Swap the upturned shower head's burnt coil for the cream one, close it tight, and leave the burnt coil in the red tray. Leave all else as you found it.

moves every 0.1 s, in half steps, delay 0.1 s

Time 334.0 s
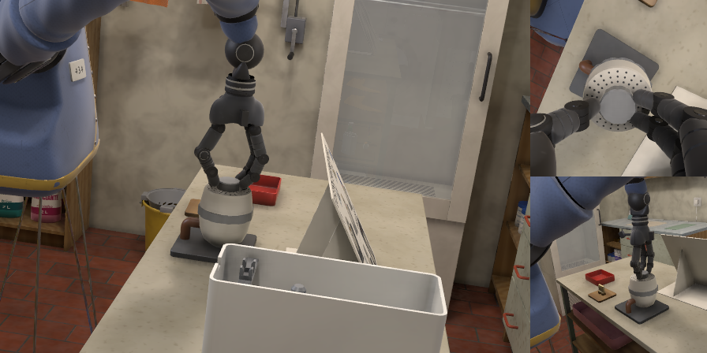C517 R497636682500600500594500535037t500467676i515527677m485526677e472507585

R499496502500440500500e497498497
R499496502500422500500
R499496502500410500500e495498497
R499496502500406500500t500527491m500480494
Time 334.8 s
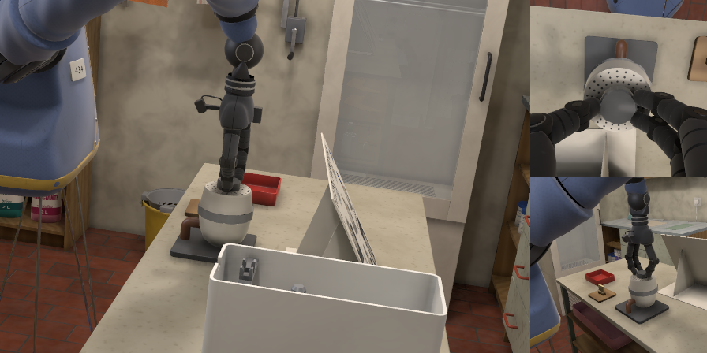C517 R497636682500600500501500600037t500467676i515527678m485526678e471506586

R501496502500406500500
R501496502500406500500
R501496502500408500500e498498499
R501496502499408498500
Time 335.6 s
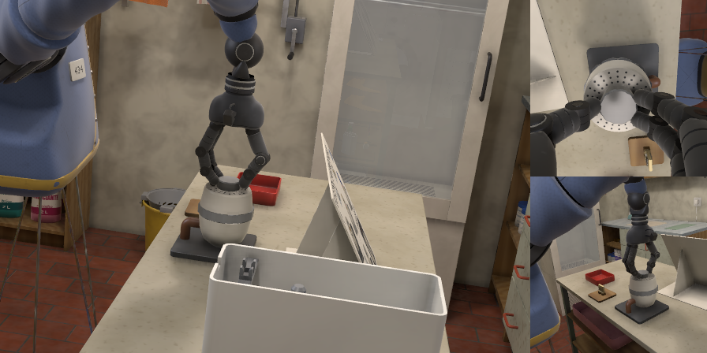C517 R496635682499600500401499517037t500467676i515527678m485527678e471505586

R501496502499406498500e494498495
R501496502499408498500
R501496502500408500500e495498497
R501496502500406500500
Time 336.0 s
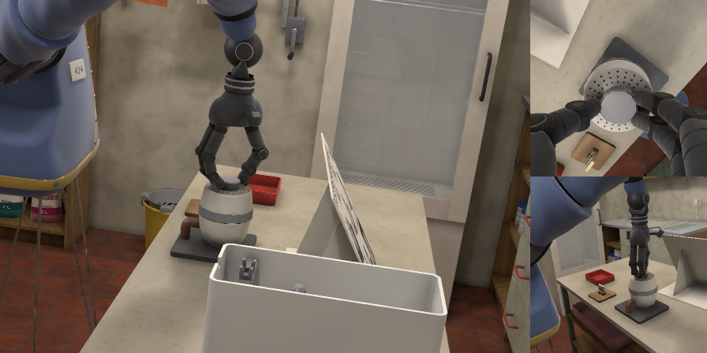C517 R496635682500600500414500449037t500467676i515527678m485527678e471504587

R501496502500406500500e496498495
R501496502500406500500
R501496504500406500500e496498495
R501496504502406499500
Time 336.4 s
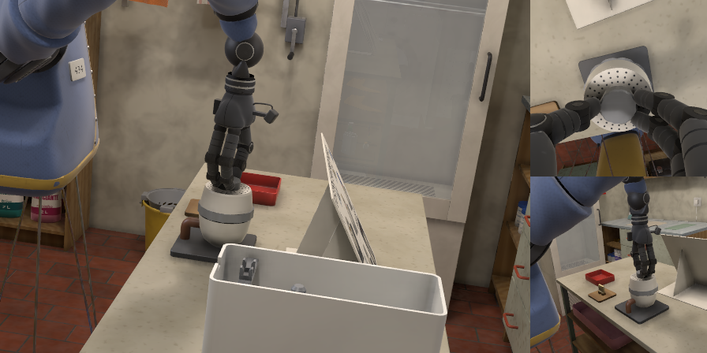C517 R496635682499600500468500405037t500467676i515527678m485527678e471503587

R501496504502408499500e494500493
R501496504500406500500
R501496504500406500500
R501496504500408500500e496502493
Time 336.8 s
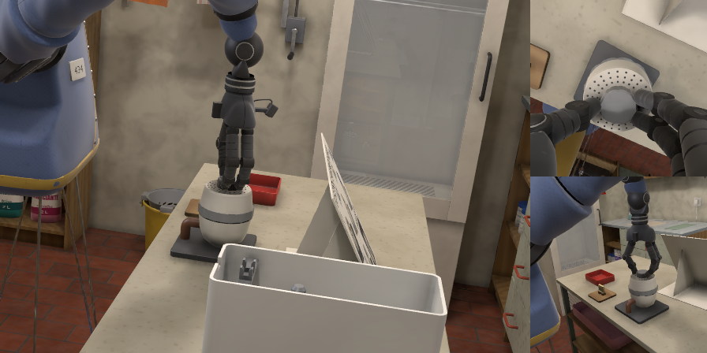C517 R496635682499600500538500407037t500467676i515527678m485527678e471502588

R501496504502406499500
R501496504500414500500t500515496i500488497m500488497e494498495
R501496504500430500500t500501500i500499500m500499500
R499496504500450500500t500499500i500501500m500501500
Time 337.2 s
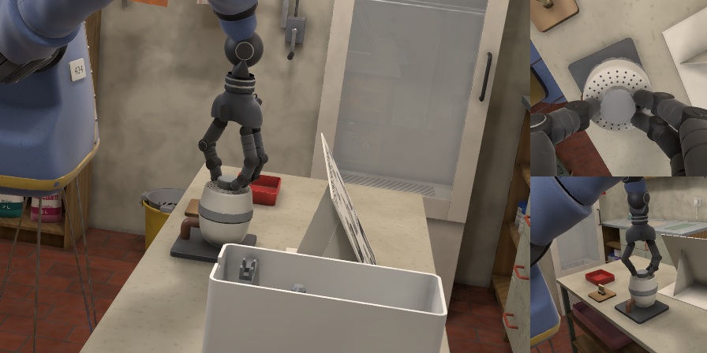C517 R497635681500600500586500450038t500466676i515527678m485527678e470502588

R499496504t500498500i500503500m500503500
R499494504500494500500t500498500i500504500m500504500
R499494502t500495500i500508500m500508500
R498496501500512500500t500495500m500508500
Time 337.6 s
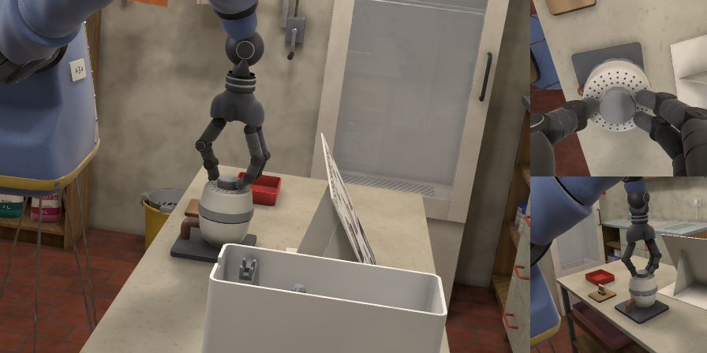C517 R497634682500600500594500465045t500463676i515531678m485531678e470502588

R498498501500534500500t500497500m500505500e496502493
R497498503500558500500t500501500
R497496503500578500500e498504494
R499498502499592498500t500502500
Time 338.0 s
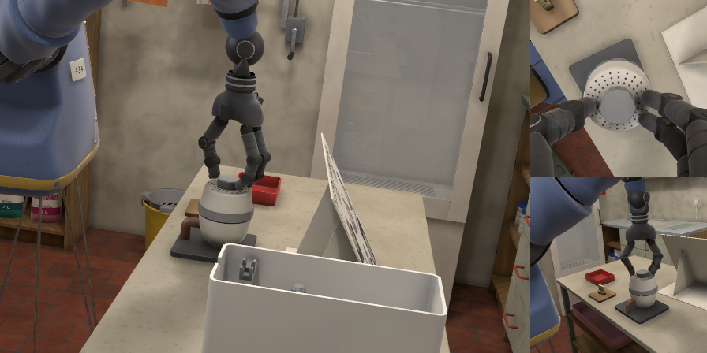C517 R497634682500600500578500437054t500460676i515537678m485537678e470502587

R499498502499596498500e498506494
R499498502500596500500
R499496502500596500500e498506492
R499498502500596500500
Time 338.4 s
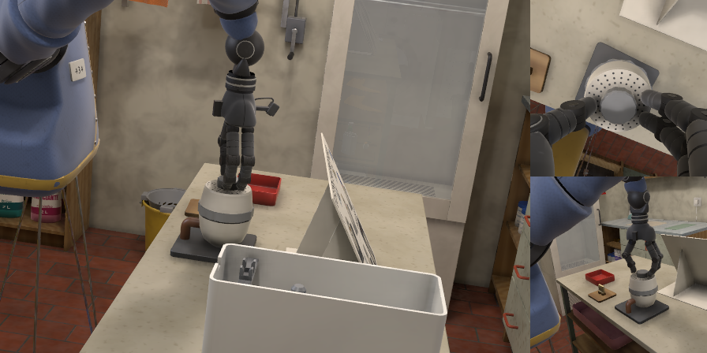C517 R497634682500600500517500401053t500461676i515537678m485537678e470502587

R497498503499596498500e500506494
R497498503499596498500
R499496502500596500500e498506494
R498498501500596500500
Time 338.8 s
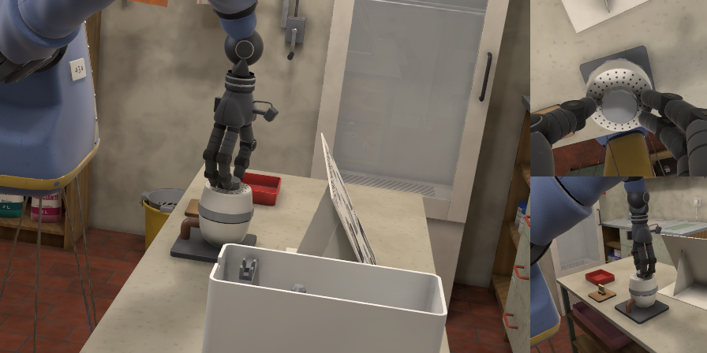C517 R497634682500600500447500415053t500461676i515537678m485537678e470503587

R498498501500596500500e497506497
R499498502500596500500
R499496502498596501500
R497498503498596501500e503506495
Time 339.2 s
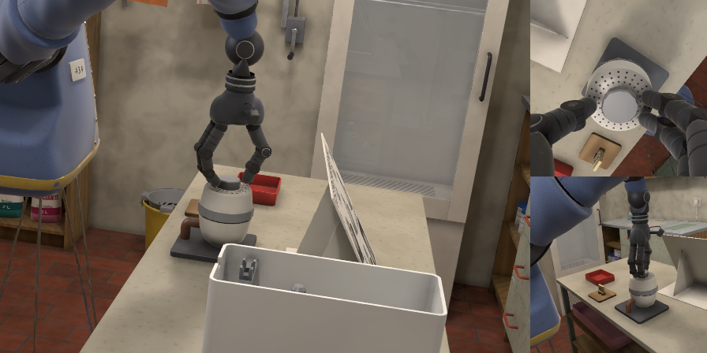C517 R497634682500600500404500472053t500461676i515537678m485537678e470503586

R499500502499596498500
R499498502499596498500e498504494
R496498501500596500500
R499496502500596500500e498506494
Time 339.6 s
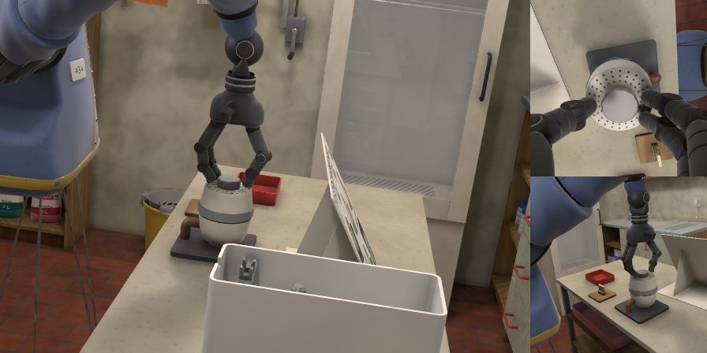C517 R497634682500600500410500543053t500461676i515537678m485537678e471504586

R499498502500588500500t500505500i500495500m500494500
R499498502500570500500
R497498503500546500500t500505500i500495500m500494500e498504494
R499500502500520500500t500505500i500495500m500494500
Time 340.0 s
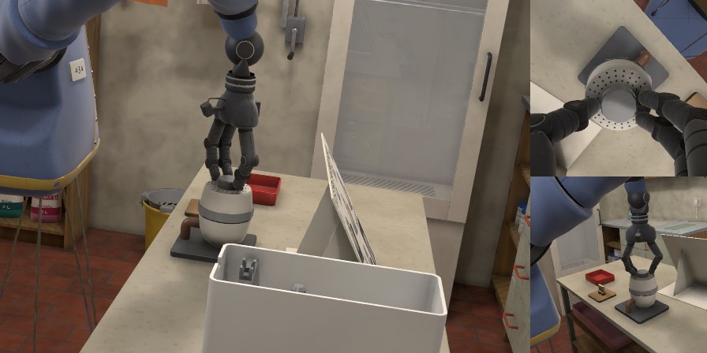C517 R497634682500600500450500586044t500466677i515533678m485532678e471505586

Rt500500501i500495500m500494500
Rt500499500i500499500m500494500
Rt500507498i500496499m500496499
Rt500519494i500488496m500489496
Rt500527490i500482494m500482493
Rt500521493i500486496m500486495
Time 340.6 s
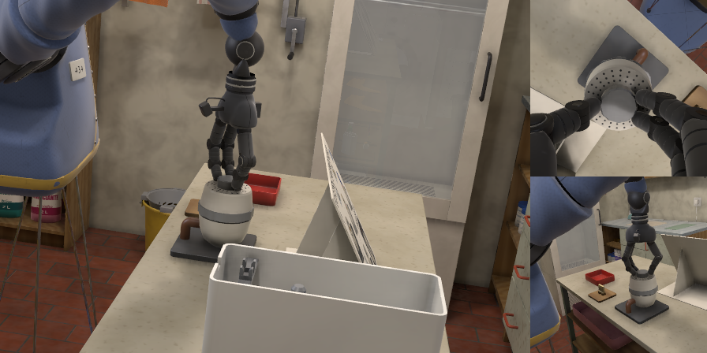C517 R497635682500600500454500589038t500467676i515529678m485528678e471505586

R497498503500496500500i500486496
R497498503500478500500
R497496503500454500500t500521493i500485495m500485495
R497496503500428500500t500524492i500482495m500482494e498500499
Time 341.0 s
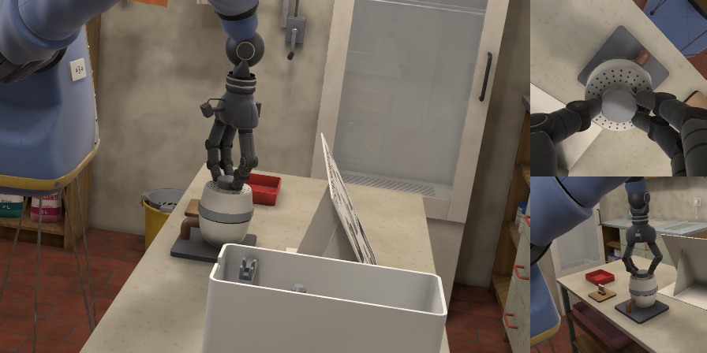C517 R497635682500600500444499583037t500468676i515529678m485527678e471505586

R496496501500410500500t500528490i500479494m500479493
R498496501500404500500e495500497
R498496501500404500500i500479493
R498496501500404500500t500527490e497500497
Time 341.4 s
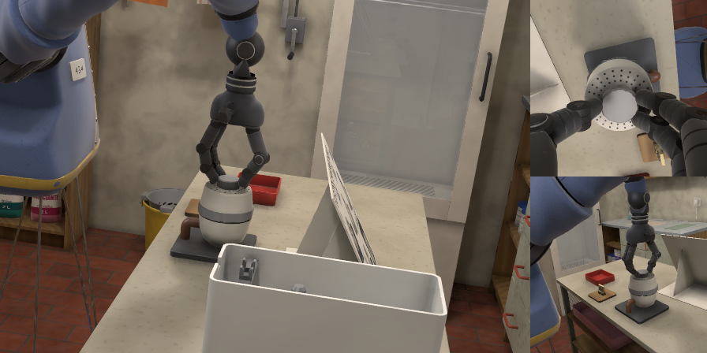C517 R497635682500600500405499530037t500469676i515529678m485528678e471504586

R498496501500404500500
R498496501500404500500e497500497
R500496500500404500500
R500496500499404498500e494500495
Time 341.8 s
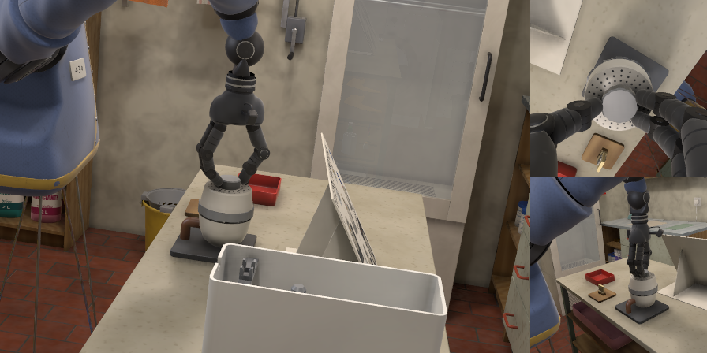C517 R496635682499600500409500459037t500469676i515529678m485528678e471504587

R500496500500404500500
R502496499500404500500e494500495
R502496499500404500500
R502496499499404498500e497500497
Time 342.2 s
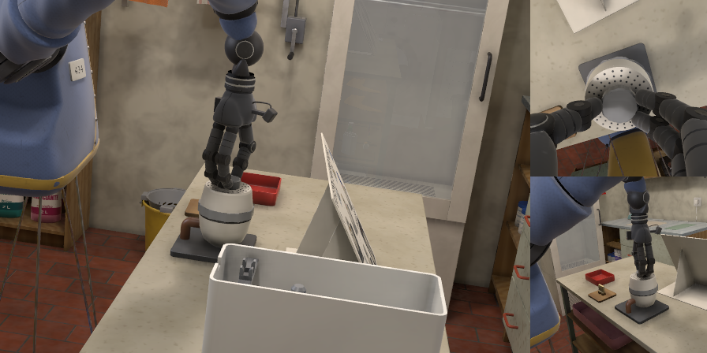C517 R496634682500600500459500409037t500469676i515529678m485528678e470503587

R502496499500404500500
R504496501500404500500e497500497
R504496501500404500500
R503496503500402500500e497500497
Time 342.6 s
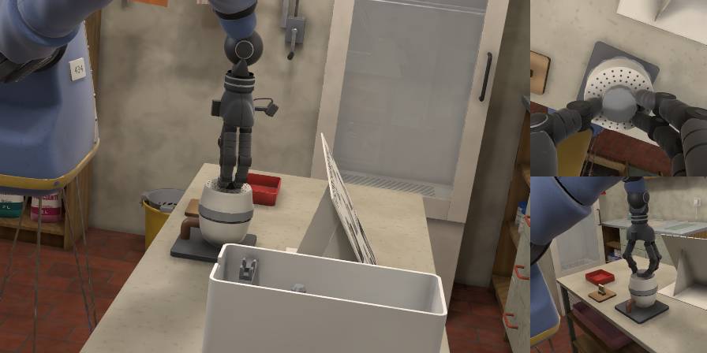C517 R496634682500600500530500405037t500469676i515529678m485527678e470502587

R505496503500404500500
R505496503500408500500t500519494i500485496m500485496e495498497
R503496503499422498500t500506499i500496499m500496499
R504496505499442498500t500499500i500501500m500501500
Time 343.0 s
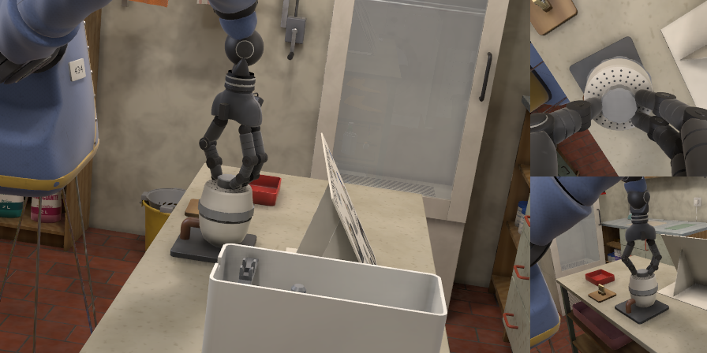C517 R496634681499600500585500447037t500468676i515529678m485527678e470502587

R504496505500470500500t500498500i500502500m500503500
Rt500498500i500504500m500503500
R499496502t500497500i500505500m500505500
R499494502499506498500t500496500i500506500m500507500
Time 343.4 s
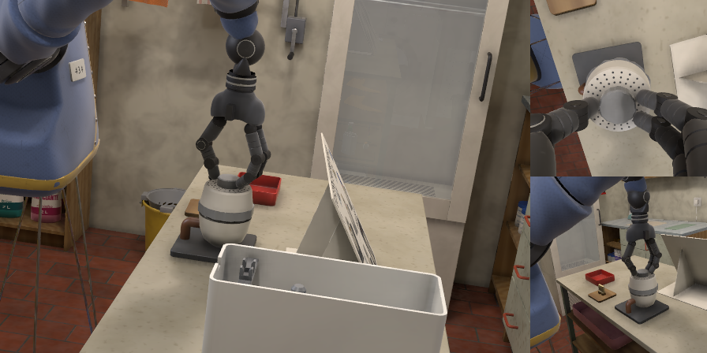C517 R497634682499600500594500465044t500464677i515532678m485531678e470502588

R499496502499526498500t500496500e496500493
R499498502500550500500t500499500
R499498502500574500500e498506492
R499498502500590500500
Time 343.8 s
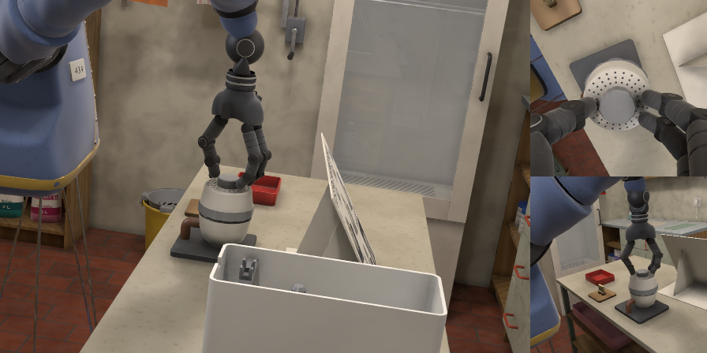C517 R497634682500600500581500441053t500461677i515537678m485537678e470501588

R497496503499596498500e500506492
R496498501499596498500e498504492
R499498502500596500500
R499498502500596500500e498508492
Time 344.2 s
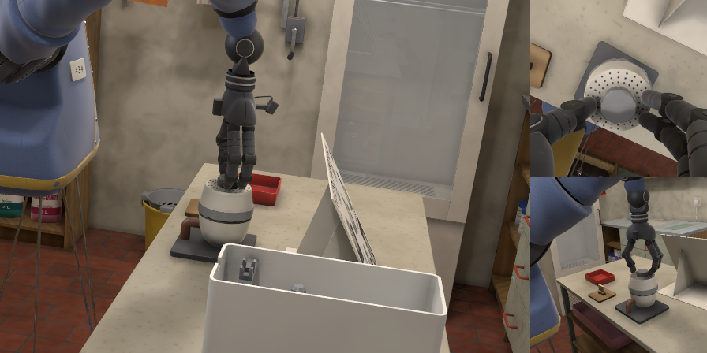C517 R497634682500600500522500402053t500461677i515537678m485537678e469502587

R499496502499596498500
R497496503499596498500e498504494
R499498502500596500500
R499498502500598500500e500506494
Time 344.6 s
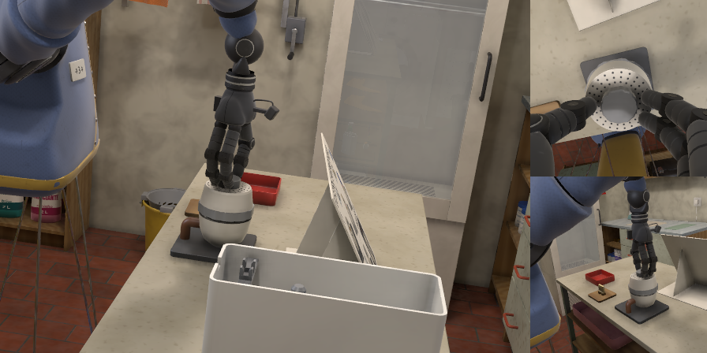C517 R497634682500600500451500413053t500461677i515537678m485537678e469502587

R499498502500598500500
R499498502500596500500e498506494
R498498501500596500500
R498498501498596499500e501506496
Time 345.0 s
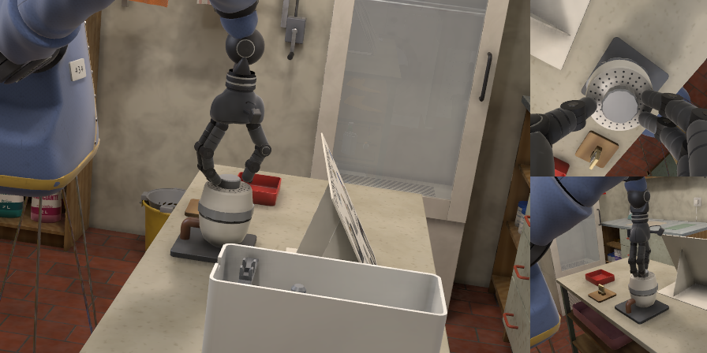C517 R497634682500600501405500468053t500461677i515537678m485537678e470503586

R497498503498596501500
R497498503500596500500e498506494
R499498502500598500500
R499498502499598498500e500506494
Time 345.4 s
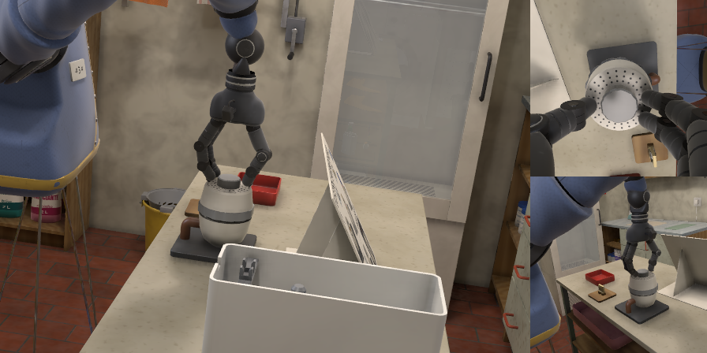C517 R497634682500600500408500539053t500461677i515537678m485537678e470504586

R499498502500596500500
R499496502500596500500e498506494
R498498501500596500500
R497498503500596500500e498504494
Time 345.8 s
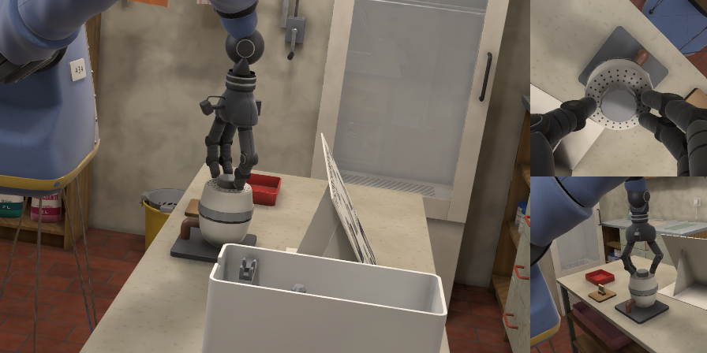C517 R497634682500600500458500591053t500461677i515537678m485537678e470504586

R497498503500596500500
R499496502499594498500t500503500i500497500m500496500
R499498502500580500500t500505500i500496500m500495500e496506495
R499498502500562500500t500505500i500496500m500495500
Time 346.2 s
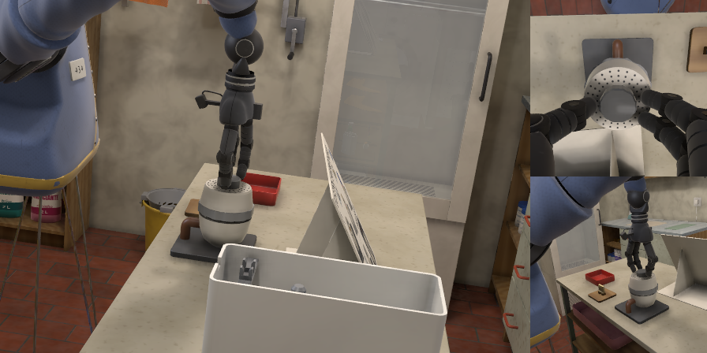C517 R497634682500600500527500596050t500463677i515536678m485535678e471505585

R499498502500536500500t500505500i500496500m500495500
R499500502500512500500t500500499i500496500m500495500
Rt500499500i500496501m500495500
Ri500496501m500495500
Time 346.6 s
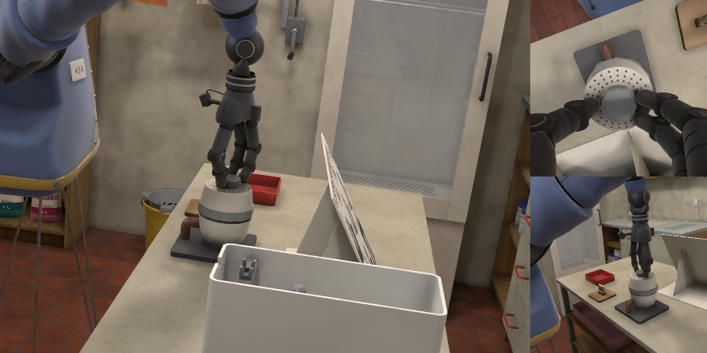C517 R497634682500600500548500587042t500465676i515531678m485529678e471505585

Ri500495500m500494500
Ri500498500m500500499
R496498501500498500500t500511498i500493498m500493498
R496498501500480500500t500521494i500485495m500485495
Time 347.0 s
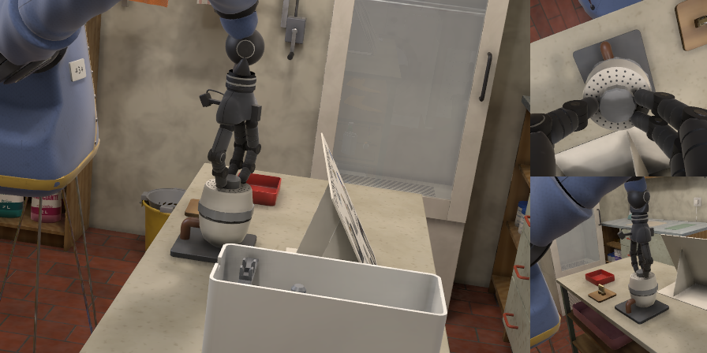C517 R497634682500600500548500588041t500464677i515528679m485527678e471505585

R497498503500456500500t500529489i500478492m500478492
R499498502500430500500i500478492m500478492e498500499
R499496502500412500500t500528490i500477492m500477492
R499496502500404500500e497500497
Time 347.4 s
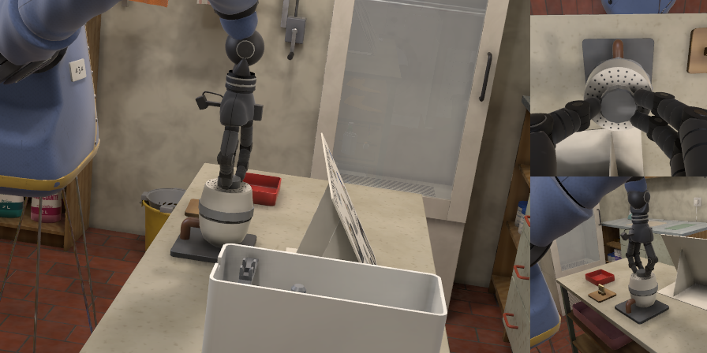C517 R497634682500600500510500599037t500467676i515527678m485526678e471505585

R499496502500404500500
R499496502500404500500e498500499
R498496501500404500500
R498496501500404500500e497500497
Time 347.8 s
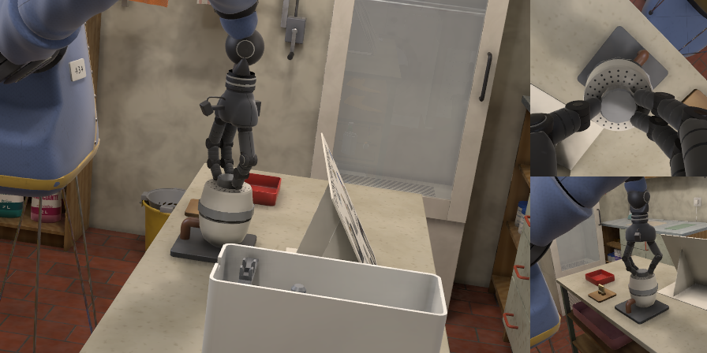C517 R497634682500600500442499581037t500467676i515527678m485526678e470504586

R498496501500404500500
R500496500500404500500e496500499
R500496500500402500500
R500496500499404498500e496500499
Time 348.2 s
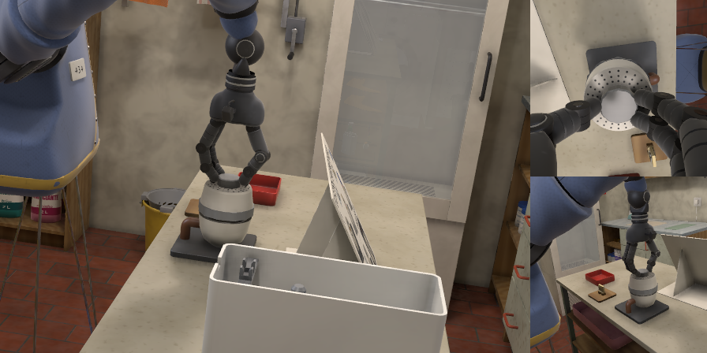C517 R496634682499600500402499522037t500468676i515528678m485526678e470504586

R500496500499404498500
R501496502500404500500e498500499
R502496501500404500500
R502496501500404500500e497500497
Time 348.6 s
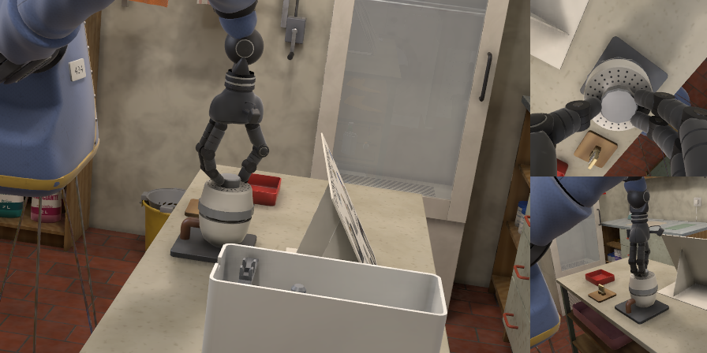C517 R496634682499600500413500451037t500468676i515528678m485526678e470503586

R502496501499404498500
R502496501499404498500e497498497
R502496501500404500500
R503496503500406500500e497500497
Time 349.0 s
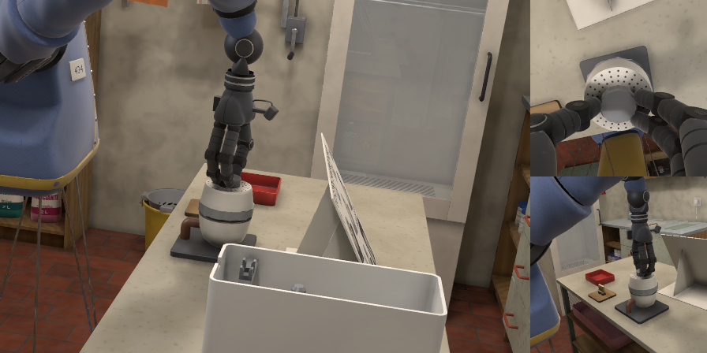C517 R496634682500600500467500405037t500468676i515528678m485526678e470502587

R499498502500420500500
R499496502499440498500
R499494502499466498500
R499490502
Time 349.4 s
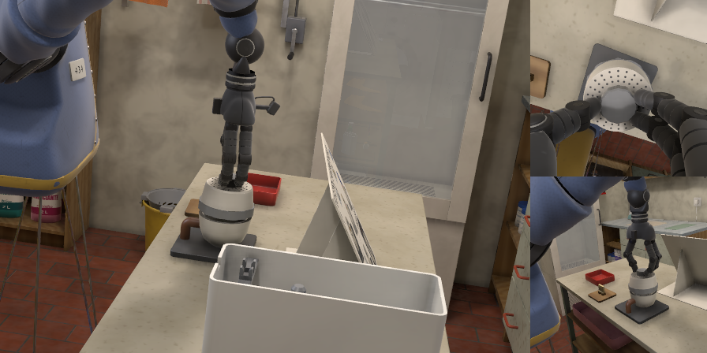C517 R497633682500600500521500402037t500468676i515528678m485526678e470502587

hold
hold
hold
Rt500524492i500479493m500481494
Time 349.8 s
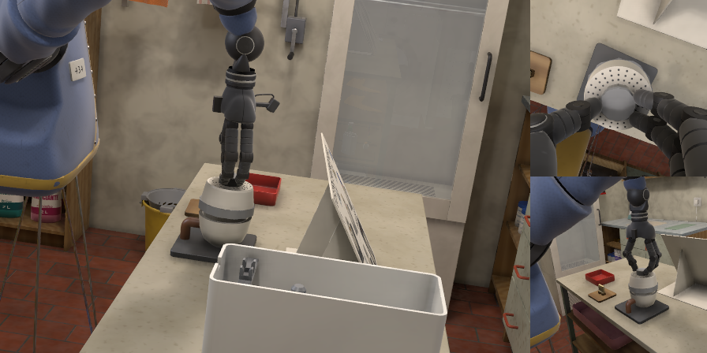C517 R497632682500600500522500403035t500468676i515527678m485524678e469502587

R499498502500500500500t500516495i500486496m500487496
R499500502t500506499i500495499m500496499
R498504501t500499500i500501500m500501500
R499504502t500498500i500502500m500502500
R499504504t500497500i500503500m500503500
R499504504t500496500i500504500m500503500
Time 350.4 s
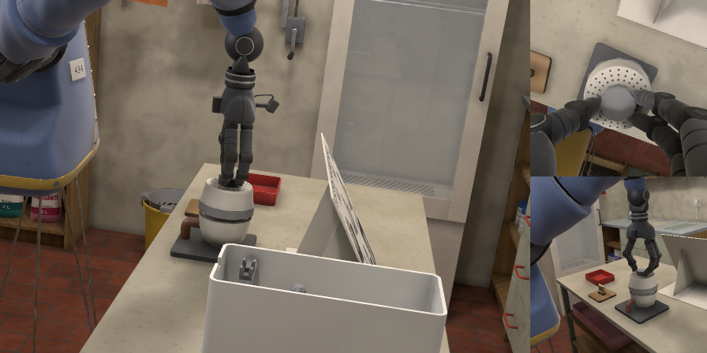C517 R496633682500600500522500403039t500466676i515529678m485526678e469502586

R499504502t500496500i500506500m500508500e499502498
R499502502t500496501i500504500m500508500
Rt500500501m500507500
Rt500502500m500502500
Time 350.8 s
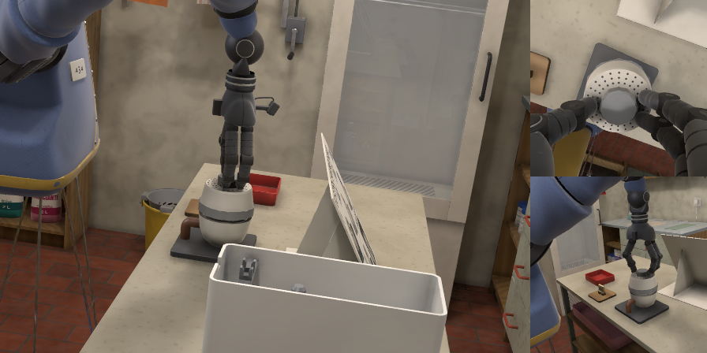C517 R497634682500600500522500403050t500461676i515534678m485534678e470502587

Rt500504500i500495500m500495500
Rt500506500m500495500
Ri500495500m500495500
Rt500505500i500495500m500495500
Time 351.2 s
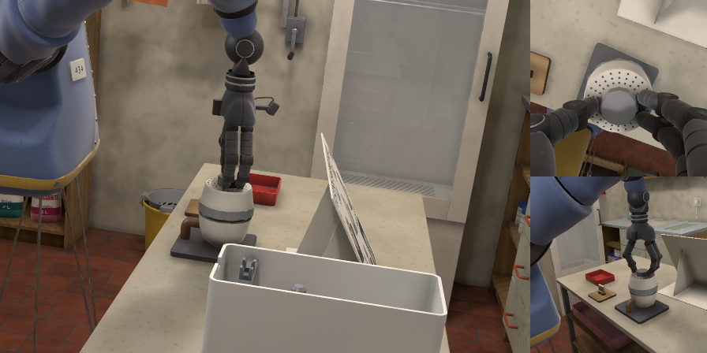C517 R497634682500600500522500403044t500465677i515531678m485533678e470502587

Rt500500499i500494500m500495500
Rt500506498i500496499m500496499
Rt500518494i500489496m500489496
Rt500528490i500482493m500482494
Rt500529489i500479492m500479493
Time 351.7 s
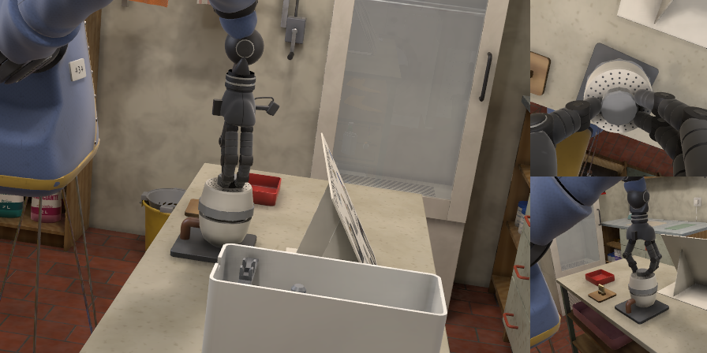C517 R497634682500600500522500402038t500468676i515528678m485530678e470502587

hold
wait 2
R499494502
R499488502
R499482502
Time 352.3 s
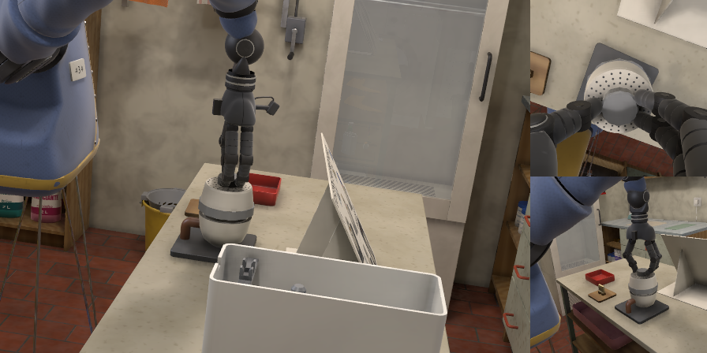C517 R497633682500600500522500402037t500469676i515528678m485530678e470502587

hold
hold
hold
hold
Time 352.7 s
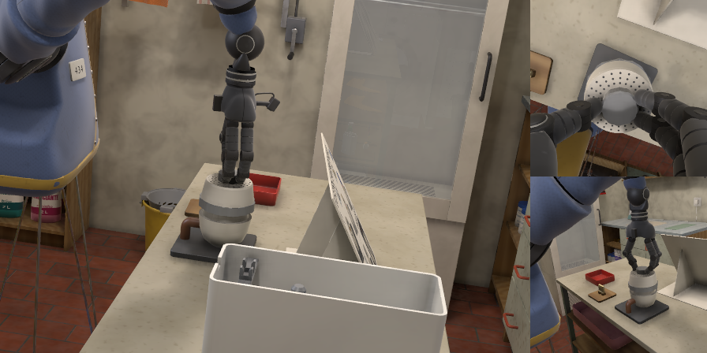C517 R497632682500600500522500402037t500469676i515528678m485530678e469501587

R496474501
R496450501
R498424499500502500500e452468487
R499416488500506500500e440466480
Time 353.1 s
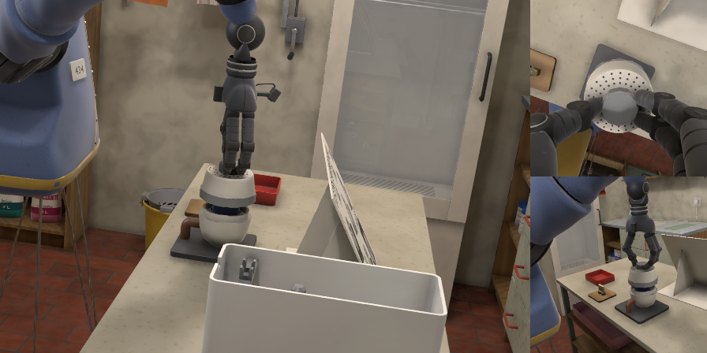C517 R496625681500600500522500402037t500469676i515528678m485530678e466499586

R500442456500516500500e439494455
R502484422501526502500e443528433
R504518407501532502500e449548425
R504534407498532501500e457556431
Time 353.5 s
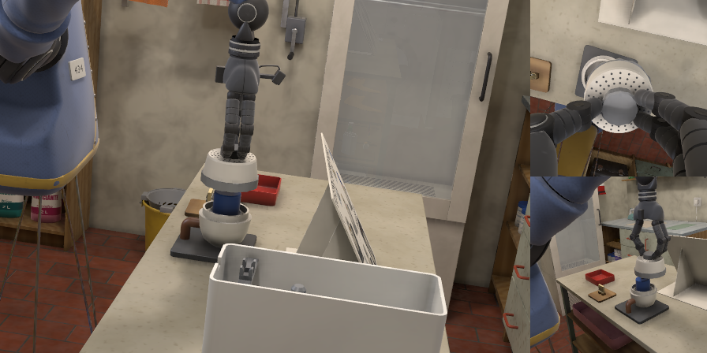C517 R497616669500600501508501400037t500469676i515528678m485530678e452497577

R503542412498532499500e460558437
R502546414498530499500e459560439
R500554421498528501500
R499564427496526501500
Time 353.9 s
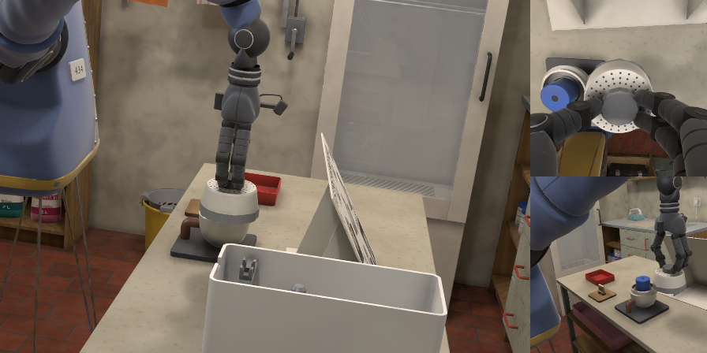C517 R498626650500600501485501401037t500469676i515528678m485530678e443509563

R501578439496520499500
R500586456498516499500e497560470
R498586473498510499500e509550481
R499578488e519548488
